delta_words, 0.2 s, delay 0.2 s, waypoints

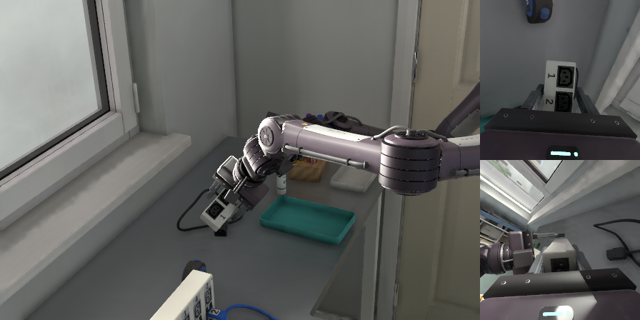R -21 733 1349, -82 28 -50, -21 67 71, 46. L -65 772 1298, -44 79 42, -73 -59 35, 64. Camera 1690, -2 45 89, 100 4 0

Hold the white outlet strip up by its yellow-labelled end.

R up 2 near 1 tipnear 1 close 10 L right 1 tipaway 0 open 11
